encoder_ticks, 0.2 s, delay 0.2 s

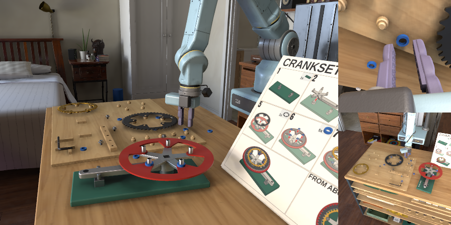R joints -14 42 -2 126 4 13 -37, 458 89 867, 1 1 -100, 63 -78 0, 22. Torso joints 581. Base. Camera 822 866 1156, -34 -89 -29, -93 35 1
1888,2527,2027,3482,2093,2195,1631,22,581,0,0,2048

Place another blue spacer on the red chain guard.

1887,2535,2027,3481,2094,2188,1633,22,581,0,0,2048
